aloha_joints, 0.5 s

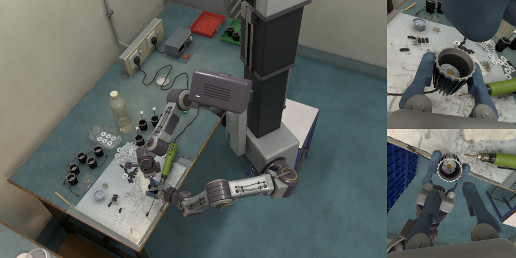R joints 134 1 38 77 49 -54 3, 457 -111 207, 0 0 -100, -32 -95 0, 30. L joints 109 -10 21 87 -39 30 -54, 469 -117 123, 51 -82 -26, -85 -52 0, 42. Torso joints 403. Base. Camera 589 766 1632, -22 -57 -79, -88 46 -8
[1.907, -0.174, 0.370, 1.523, -0.677, 0.521, -0.937, 0.58, 2.346, 0.023, 0.657, 1.342, 0.862, -0.941, 0.053, 0.42, 0.403, 0.000, 0.000, 0.000]

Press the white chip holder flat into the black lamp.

[1.908, -0.174, 0.370, 1.524, -0.676, 0.521, -0.936, 0.49, 2.460, 0.004, 0.657, 1.343, 0.900, -1.058, 0.035, 0.42, 0.403, 0.000, 0.000, 0.000]
